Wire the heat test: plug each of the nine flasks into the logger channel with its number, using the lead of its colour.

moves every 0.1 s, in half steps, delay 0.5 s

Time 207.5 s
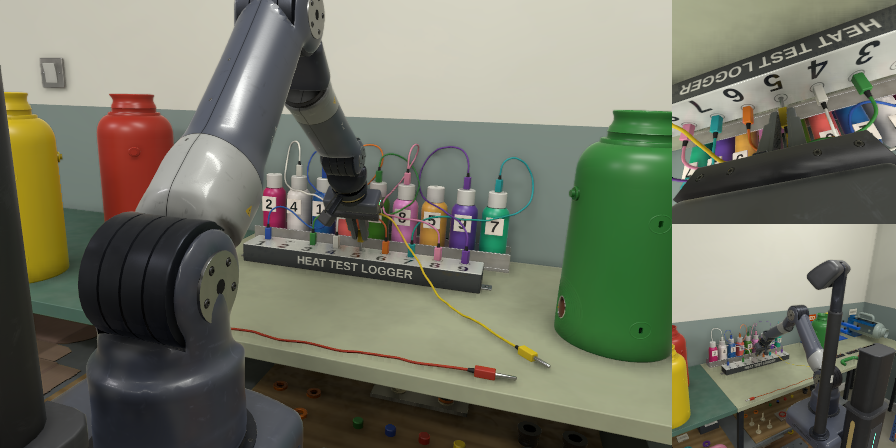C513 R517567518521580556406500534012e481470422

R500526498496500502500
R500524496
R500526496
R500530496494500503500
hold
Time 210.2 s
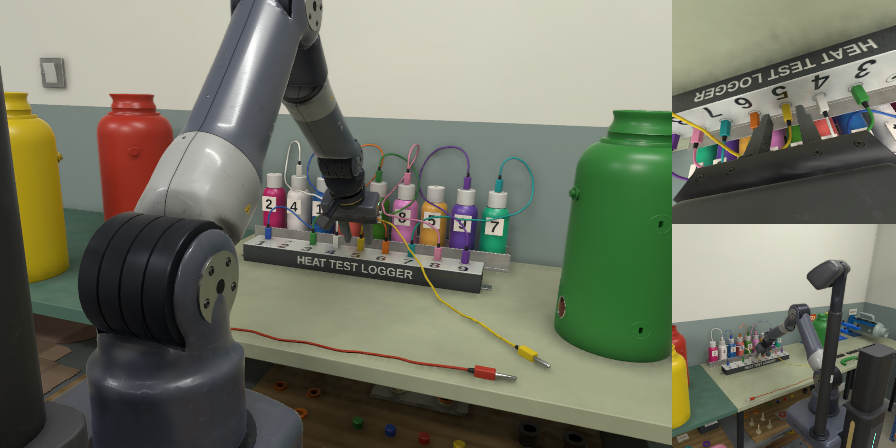C513 R516567512521581554405503532036e481468420

R562492402458484483500
R564498399458486487500
R566500399456488489500
R568504401457490491500
R568508403455490494500
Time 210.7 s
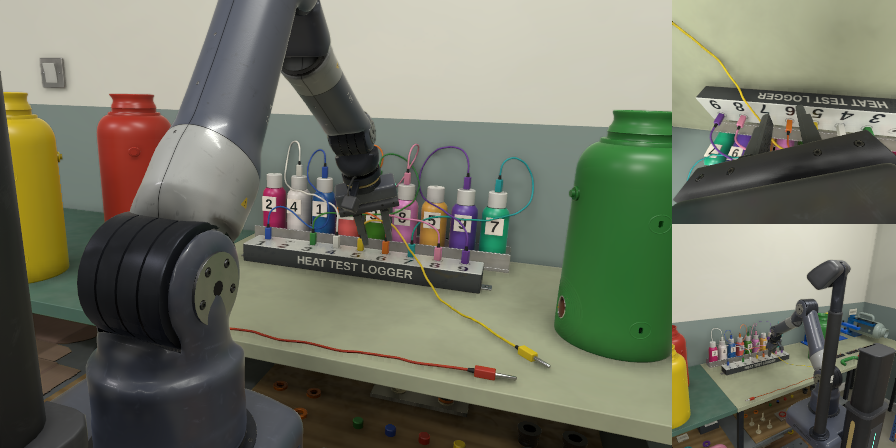C513 R525561490528590533404527507036e480460409

R570512403453492496500
R569514407453494498500
R569518407452494500500
R566520413452494504500
R560524418452494506500
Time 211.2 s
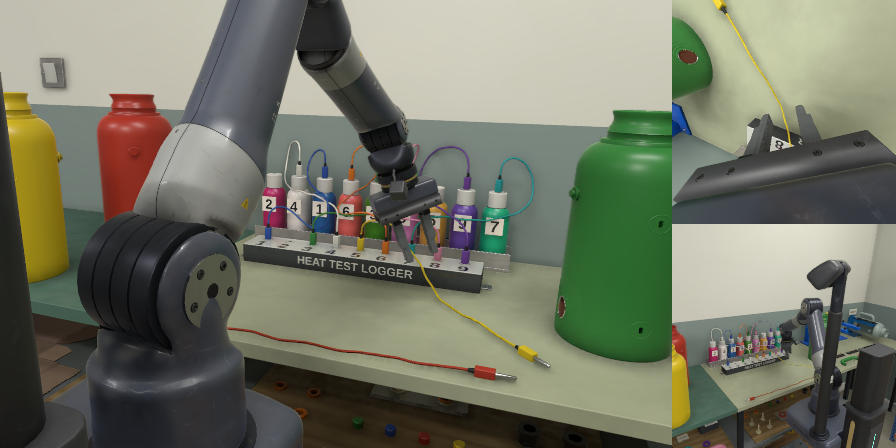C513 R542562463535594500408535482036e485459404

R553526427455494508500
R546528436461496509500
R540528447467498508500
R529526456476500505500
R522526465488504503500
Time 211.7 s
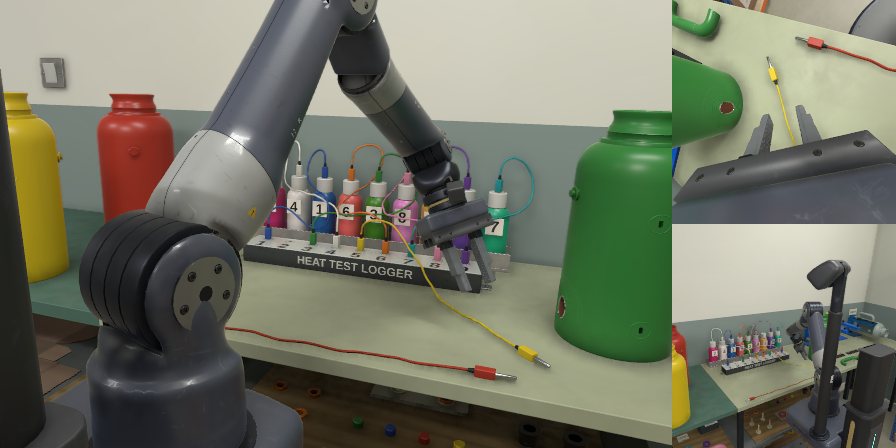C513 R560566438535585462409521463036e496465408

R515518476494504503500
R508512487
R501506494500502500500
hold
hold
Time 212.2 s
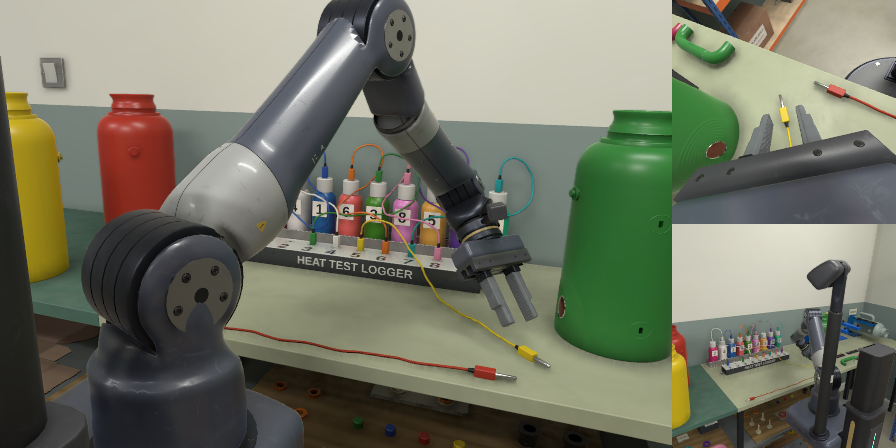C513 R571574423531573439409502458036e508477413

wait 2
R502512502500498500487
R506526503500496500500
R504532501
R500528498
R500520498
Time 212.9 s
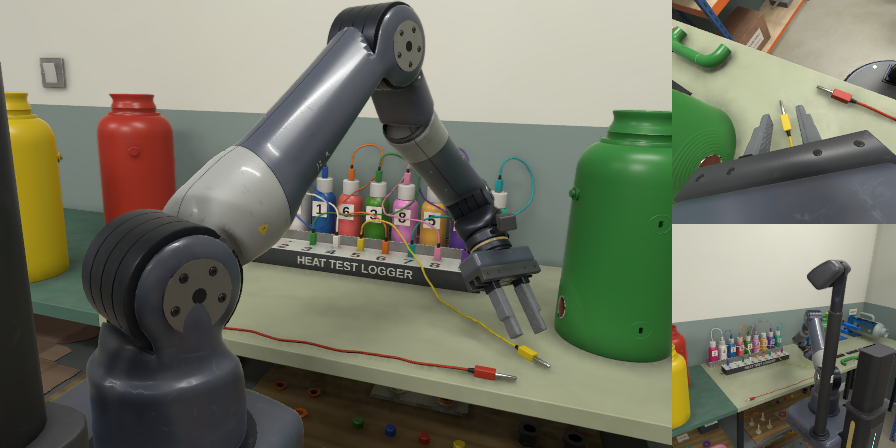C513 R573576421528572437408501460036e511480413

R500512498
hold
hold
R500498500500500500477
hold
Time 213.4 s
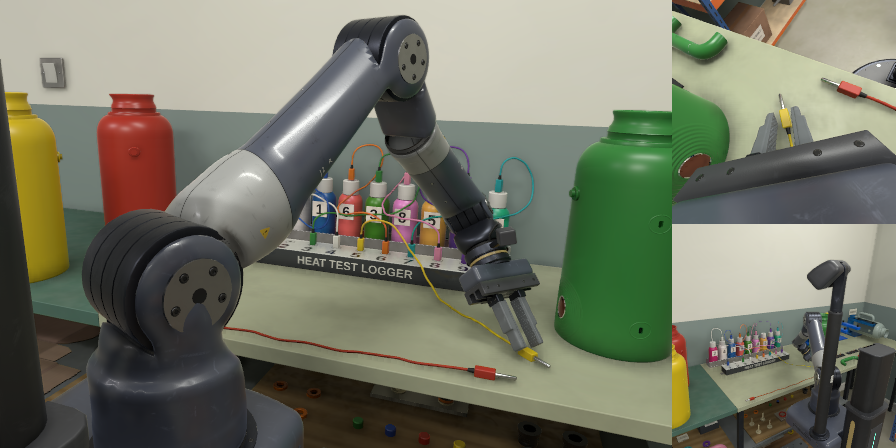C513 R574583422529572437409500458023e513483415

hold
R498498498
hold
hold
hold
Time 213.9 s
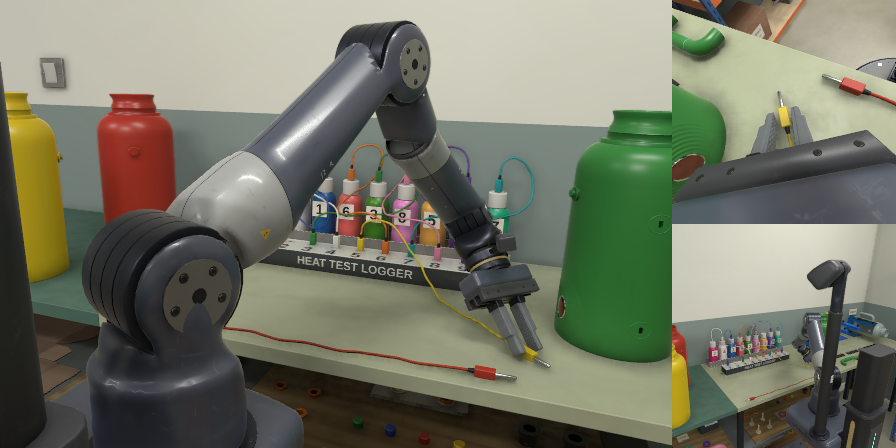C513 R574584422529572437409500458014e513485416

hold
R500486500
R500468502502500498500
R497442510509498493500
R497420521517500488500
R494402531524504485500
R493398539532508482500
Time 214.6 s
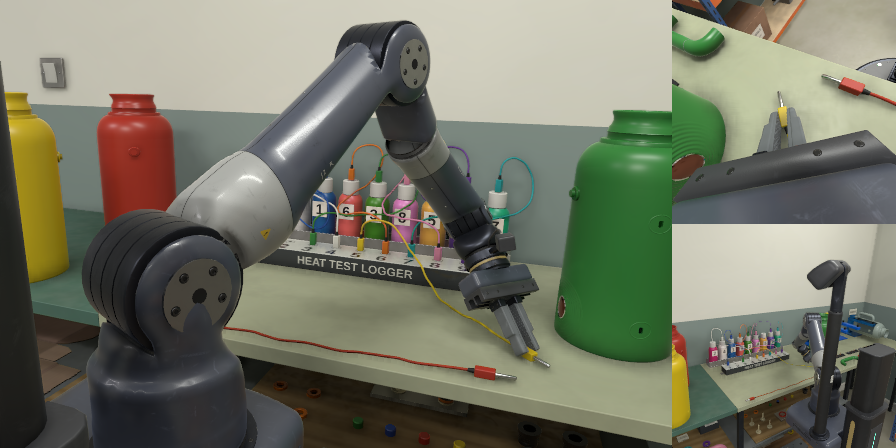C513 R574584422529572437409500458012e513484416

R490402550540512481500
R489410560546514482500
R489416574550514484500
R488426582549512486500
R486438595549512490500
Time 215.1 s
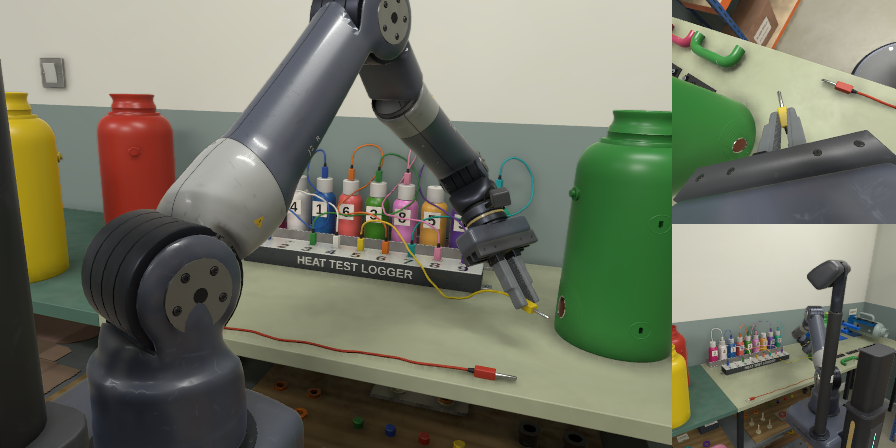C513 R573564427536577448409516461012e506473410

R483446605549512492500
R482458613548512496500
R480466617546510498500
R481474619547510502500
R481480623545510504500
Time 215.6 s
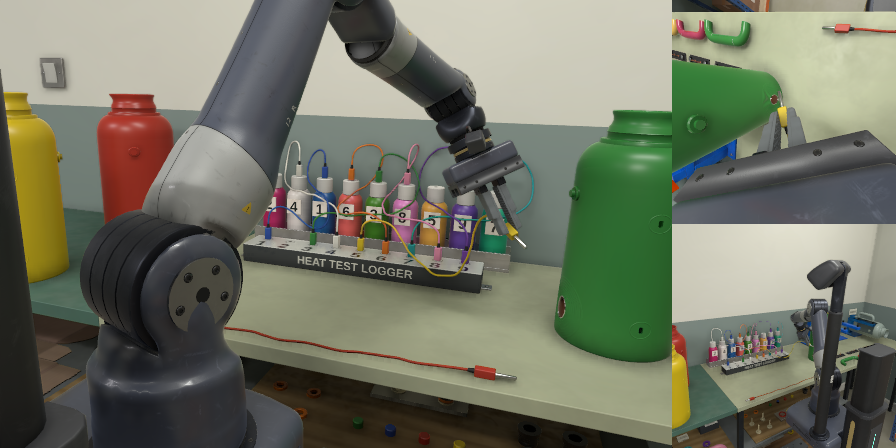C513 R570540449545588483411543488012e492459400

R481486625543510507500
R481490625543510509500
R481492623542510511500
R483496621542510513500
R485500619542512515500
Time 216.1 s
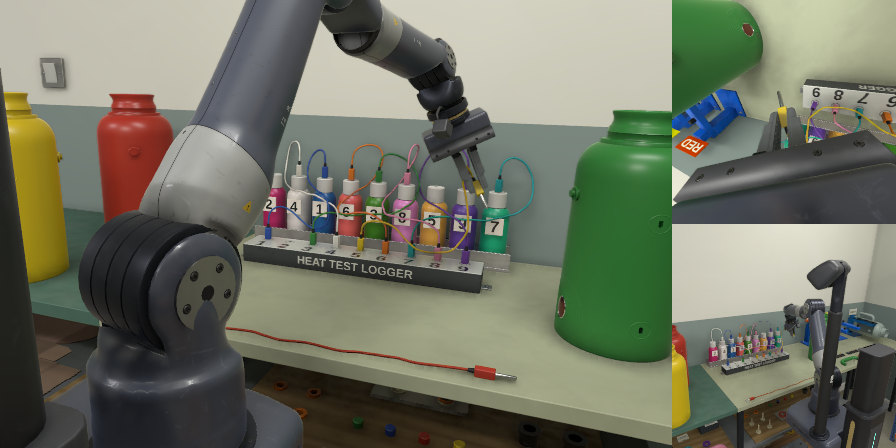C513 R565532478545588513411544514012e490460404

R490500610540514515500
R494502596536512516500
R498502581532510514500
R504502562523506509500
R506504548516502502500
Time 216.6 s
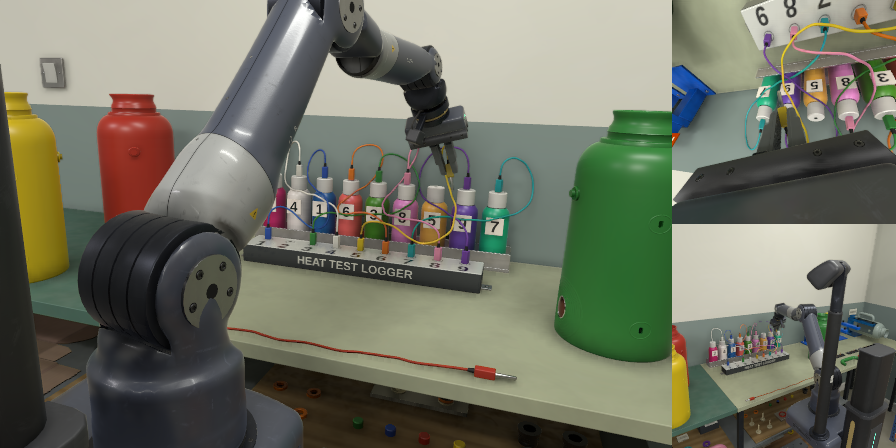C513 R560529512540581542410524537012e493469415

R506502530510502499500
R504500516
R503500506502500500500
hold
hold
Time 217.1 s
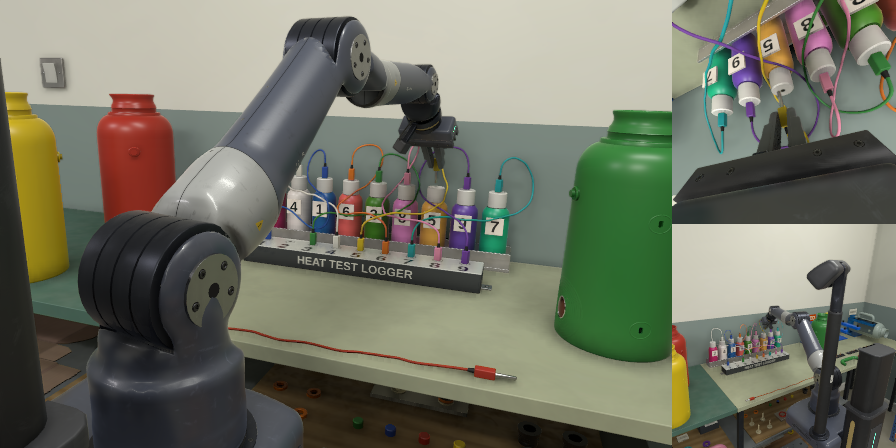C513 R559530535535571560413502549012e496482426

hold
hold
hold
hold
R501500496
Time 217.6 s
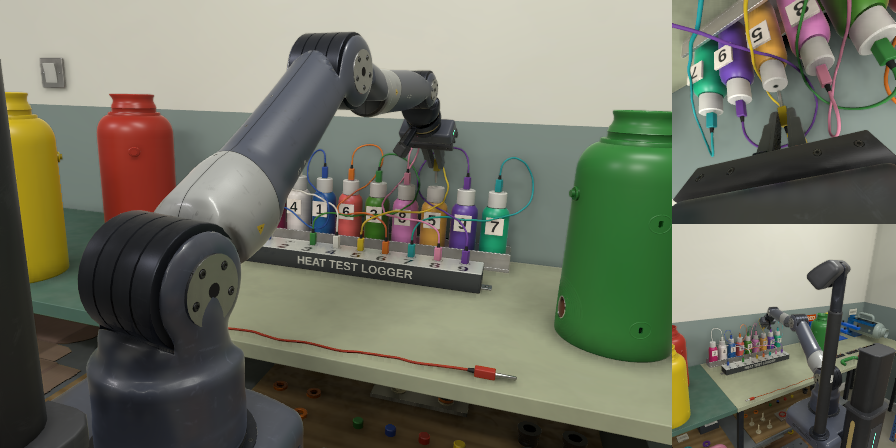C513 R560530539536569563413500550012e497486429

R501502494500498500500
R501506496
R502510498
R500514498
R500514496
R500508498
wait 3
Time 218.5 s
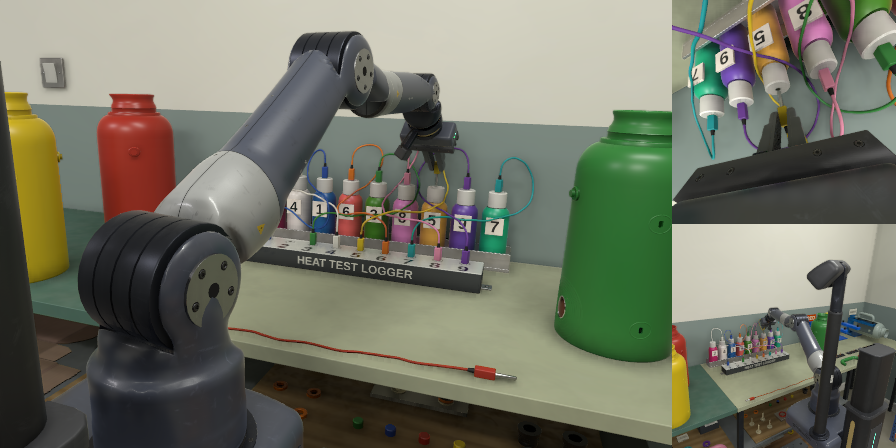C513 R561532538535569563413500549012e498486429

R500510496
R500522496
R500526496498500500500
R500530498494500503500
R500528496
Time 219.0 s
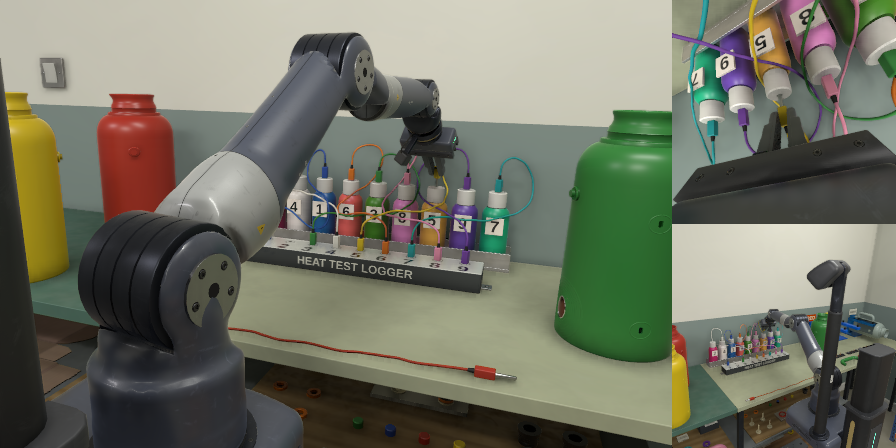C513 R561534538535569563413500549012e498486429

R500532496
R500538496
R500544496
R500550496491502505500
R500556496
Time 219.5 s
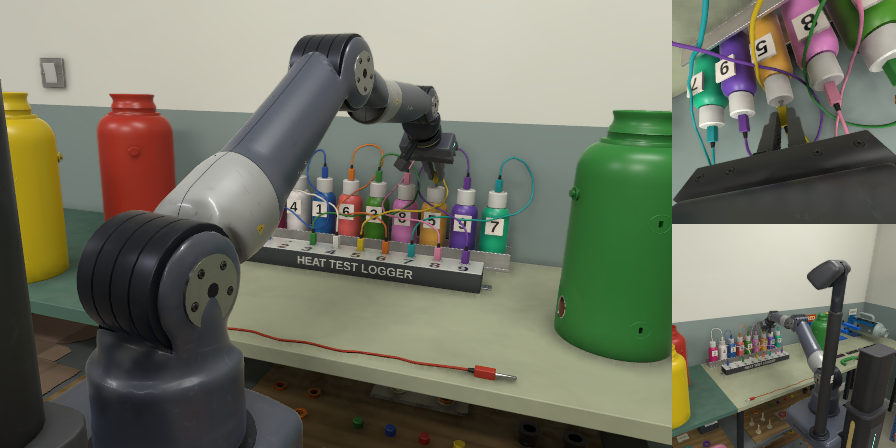C513 R561537539536569563413500549012e498487429

R500550496491500505500
hold
hold
R500522496494500503500
R500508496498500502500
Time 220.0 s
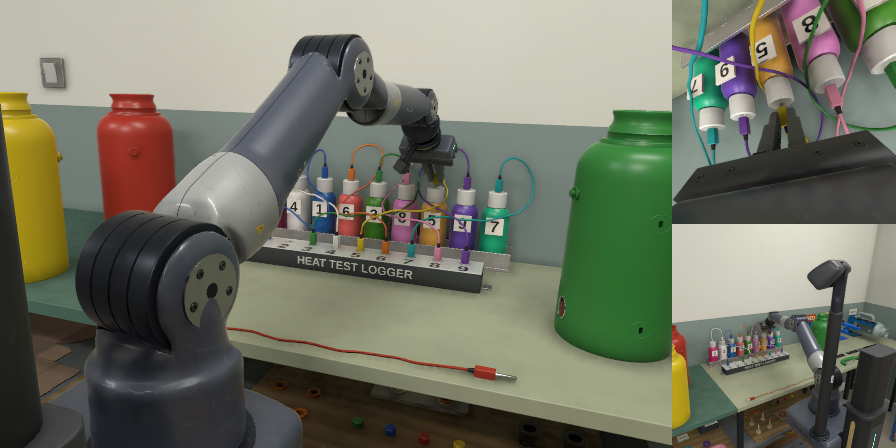C513 R561539539536569563413500549012e498487429

R500500496
R500494496500500500500
hold
hold
R500496496500500500524
R500498496
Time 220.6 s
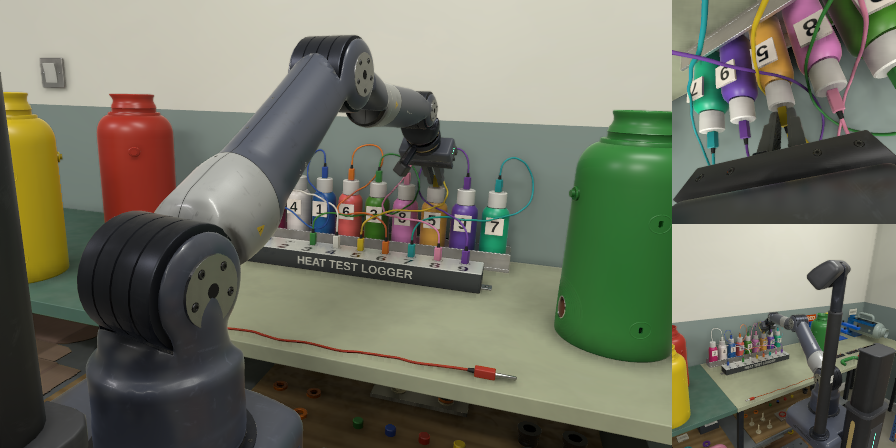C513 R561539539536569563413500549012e498487429

hold
R498498496
R495488489
R487476479500500502500
R469466460501504512500
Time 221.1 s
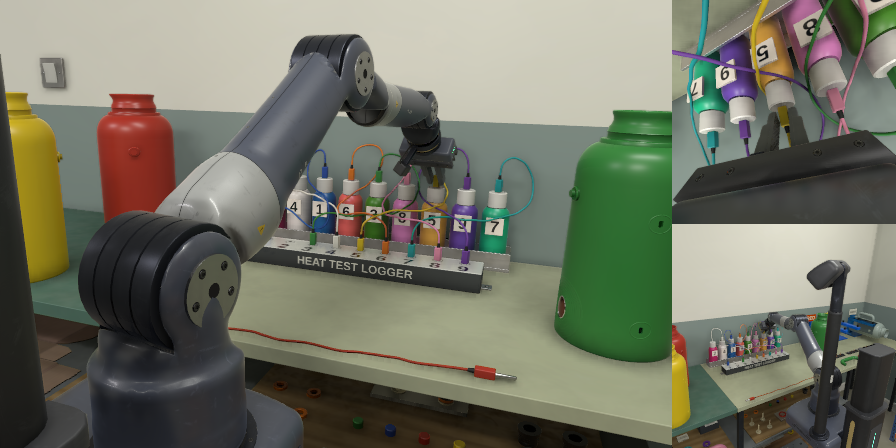C513 R561539538536569563413500549021e498487429

R449464446503508524500
R430470438507512539500
R420484437506514550500
R409492435504514552500
R401496434502514552500
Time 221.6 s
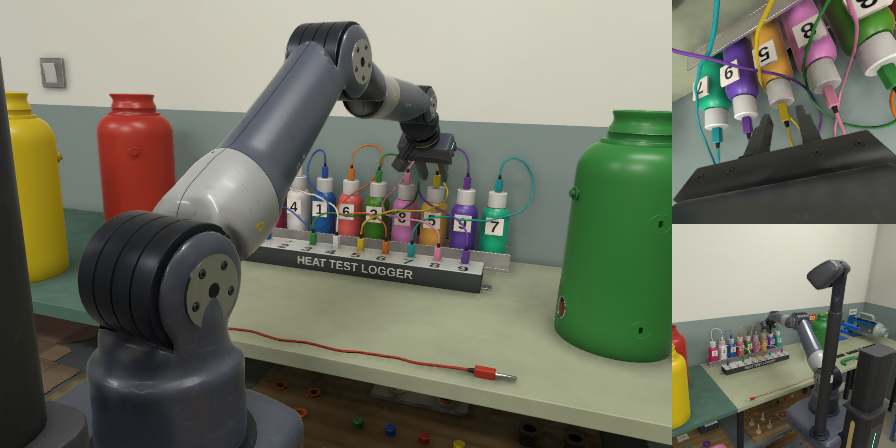C513 R559536535535569563413499549036e497483427

R397500434500512550500
R395504435500512548500
R393508433498512547500
R391510433496510547500
R391514435494510547500
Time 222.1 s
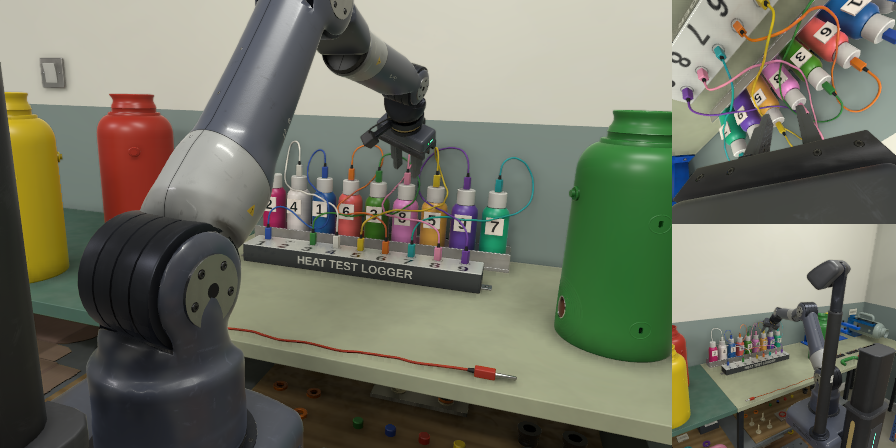C513 R538531519514575564427464558036e489466413

R391518435492510545500
R391522435489508544500
R393522437489508544500
R393526437487510544500
R391530435485510542500
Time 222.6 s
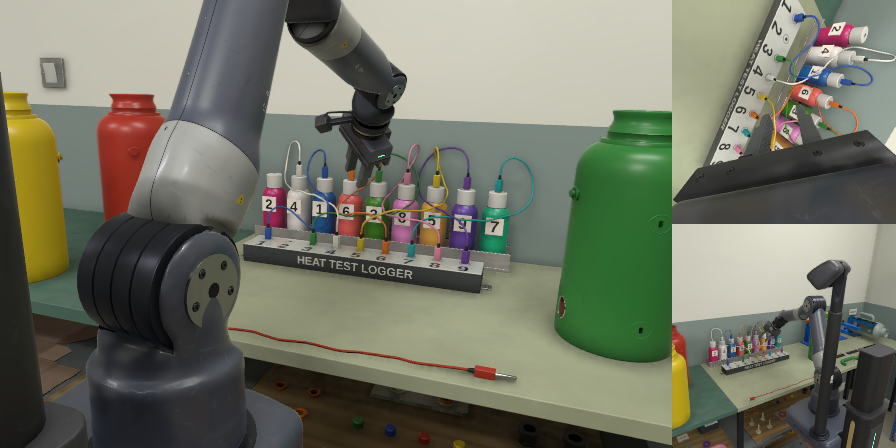C513 R509533501487576563456438565036e480454399

R398534438483508542500
R398538440479510543500
R402542442475510543500
R402544442473510542500
R408550445471510540500
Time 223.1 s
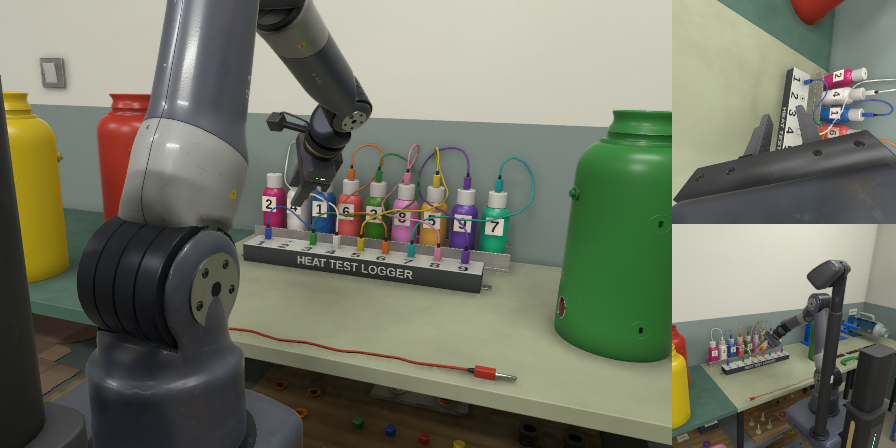C513 R480540484463572559489434574036e473449389

R413554448469512540500
R419558452466512536500
R426562457466510532500
R439562463469506524500
R450558468474500515500
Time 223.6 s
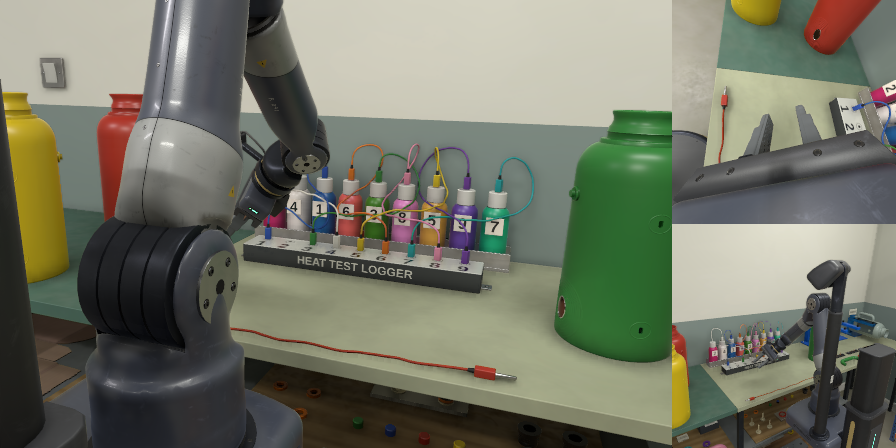C513 R452551469441565549520453586036e470449389

R463550474481496508500
R473542481486494504500
R485528490492496501500
R491518493496498500500
R498508496498498500500
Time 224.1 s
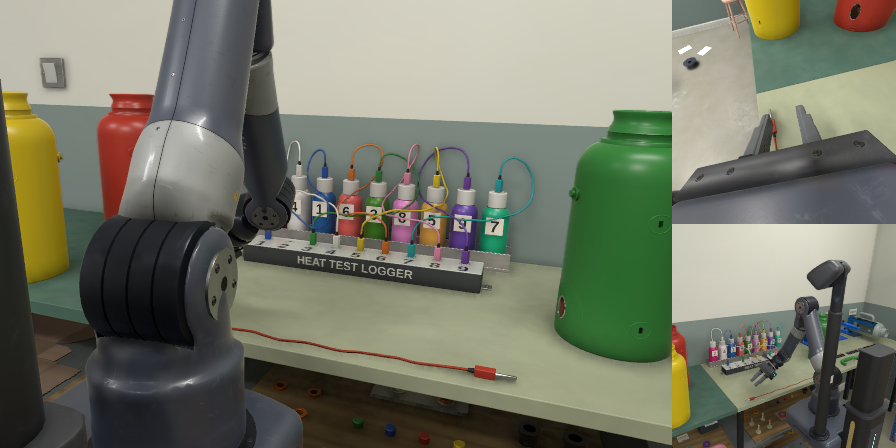C513 R433568457427558536537489592036e469455404

hold
hold
hold
hold
hold
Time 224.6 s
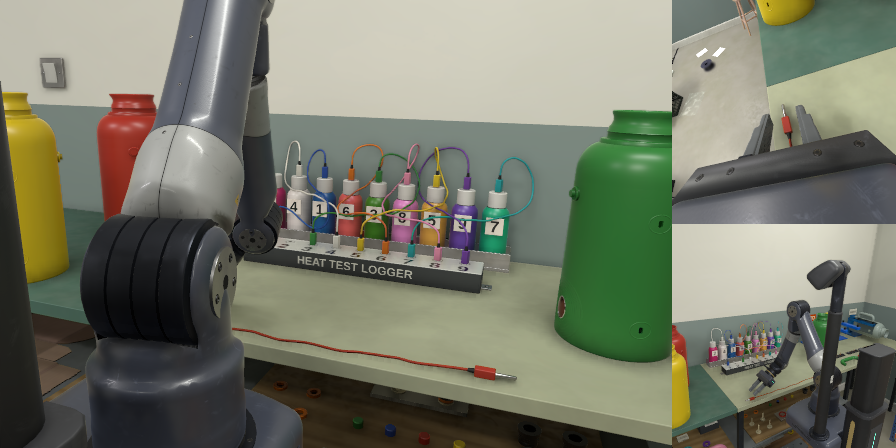C513 R427577454424559528534499594036e468461414

hold
R502500500
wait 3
R498512496500500500487
R497524492500502500500
R497530494
R500528496
R502520498
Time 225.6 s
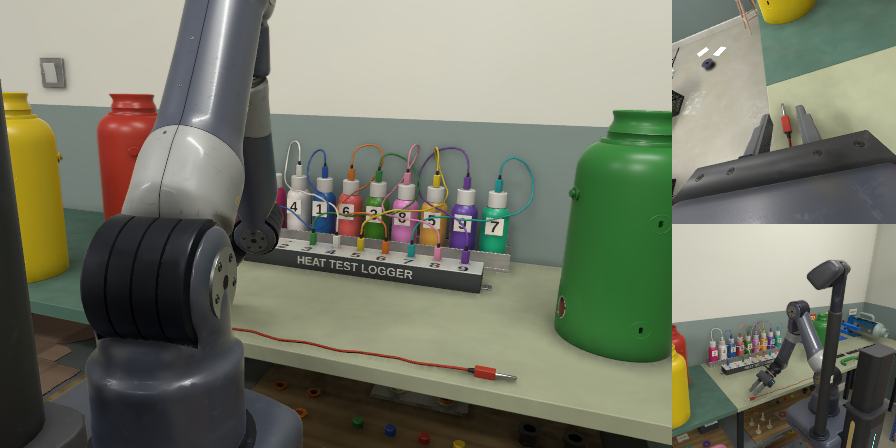C513 R427577454424559527534499594036e468462415

R502510500
R500504500
hold
hold
R502498498500500500477
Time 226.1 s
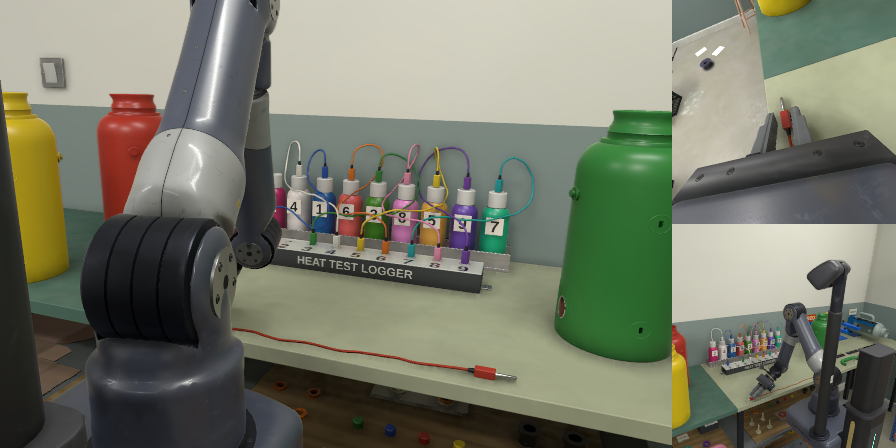C513 R426583453424559528534500594023e468466420

hold
hold
hold
hold
hold
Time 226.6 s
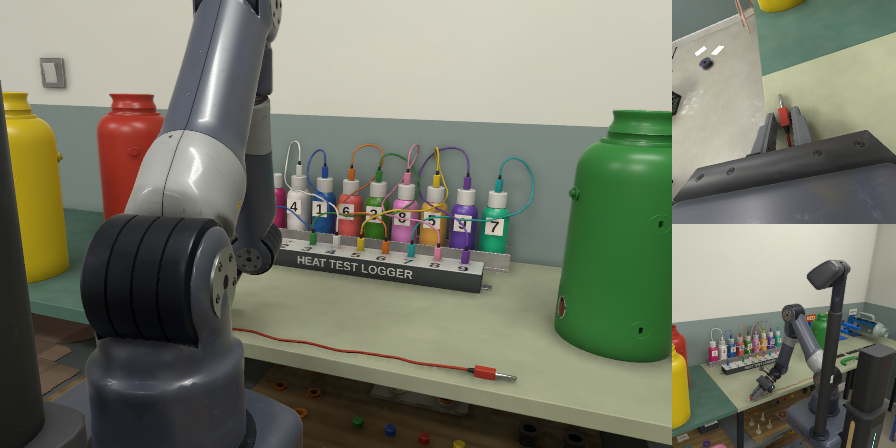C513 R426584453424559528534499594023e468467422

R500488500
R502476502502498500500
R509460511513494494500
R517448522525488487500
R522448530530478480500
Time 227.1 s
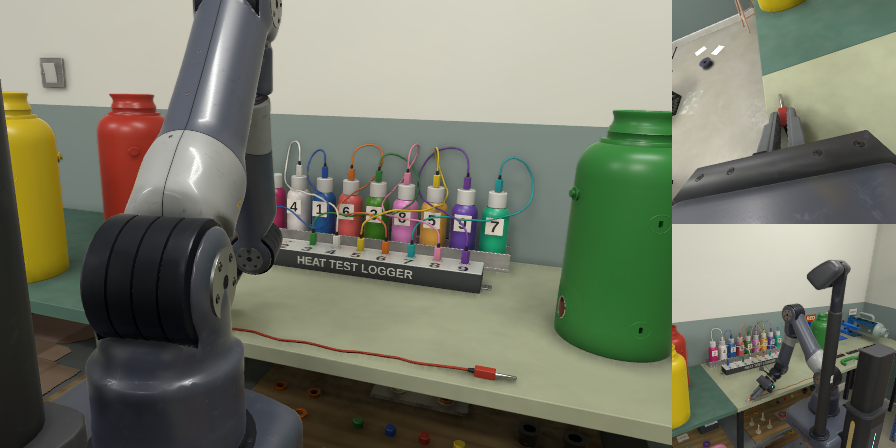C513 R427584453424559528534500594012e468467422

R525454537533472474500
R530460543534470468500
R532464546536468465500
R537466552536470463500
R541470557533470462500
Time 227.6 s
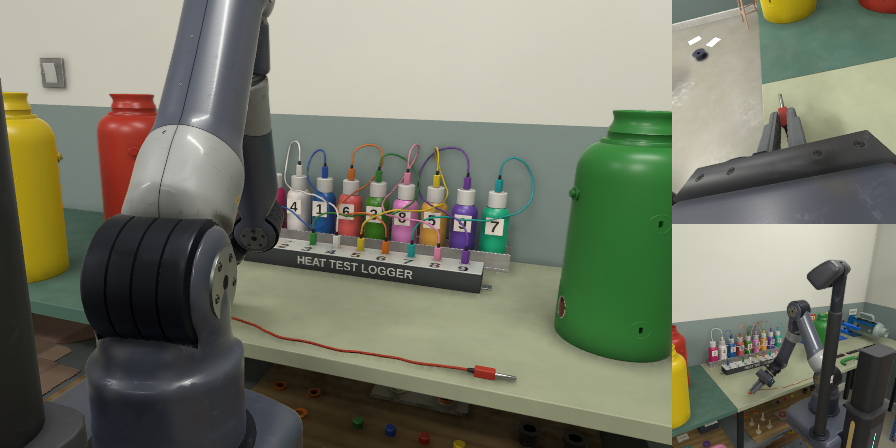C513 R429575457427561530527486595012e468461414

R544472563531472460500
R549476568529472460500
R551478570529472460500
R554482576529472458500
R554486578527474456500
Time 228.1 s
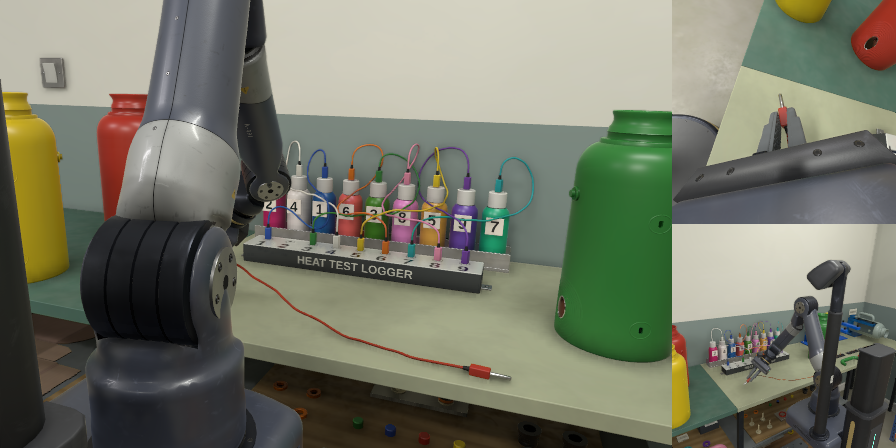C513 R438565470439572532490453588012e466454403

R554488580525474455500
R554492578523474455500
R554494580523474455500
R554498580521474455500
R552502578518474453500
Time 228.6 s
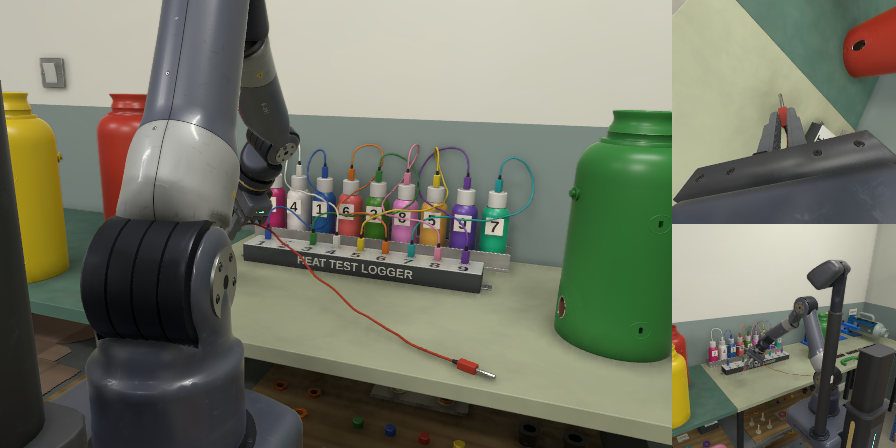C513 R451559489460583540448444565012e466454403

R547506573516472454500
R542508565515472456500
R535510556513476460500
R528510545510480467500
R521514538507484477500
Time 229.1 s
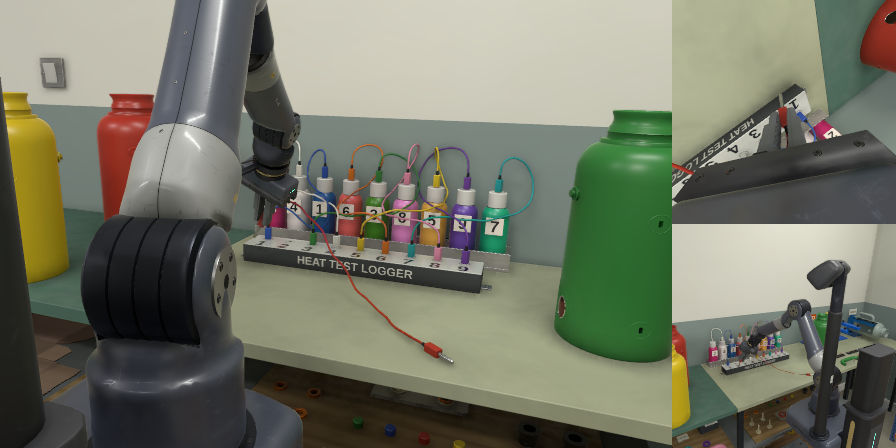C513 R466558511485586550415464537012e466460412

R516516532504490485500
R511514523503496492500
R506508513
hold
R500500498
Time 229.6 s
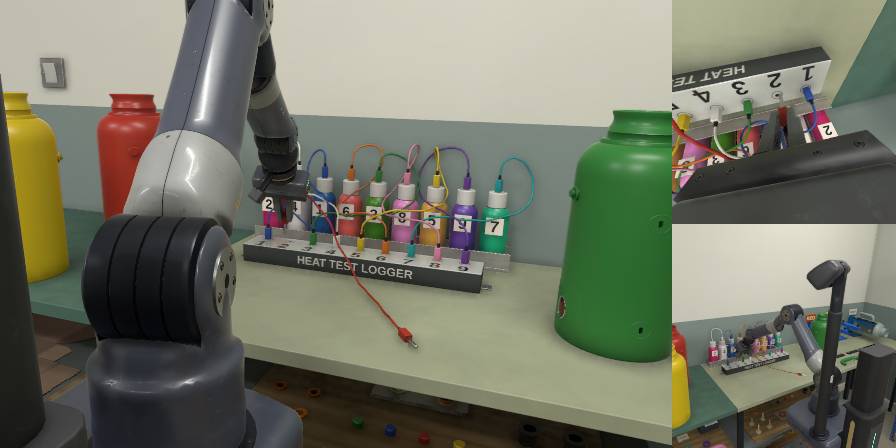C513 R476560528504582558401495514012e466467422

hold
R500498498
hold
R502498498
hold
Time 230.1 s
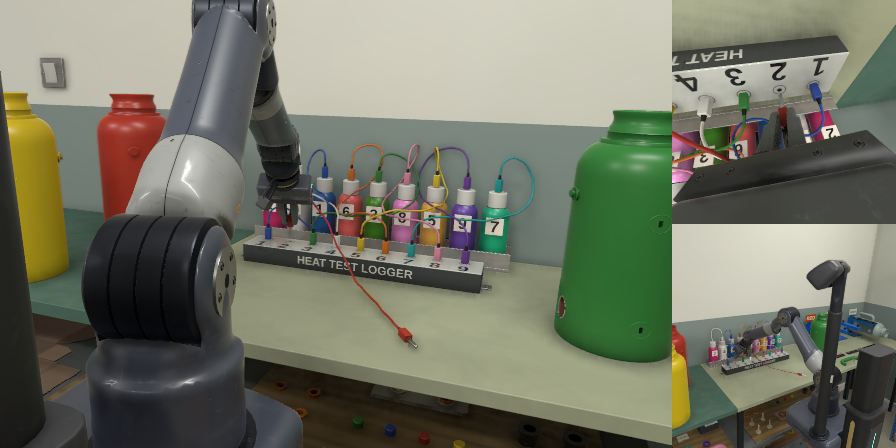C513 R478563533506580559401500511012e466472427

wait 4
R500496496
hold
hold
hold
R502500498
R502502500
R502506500
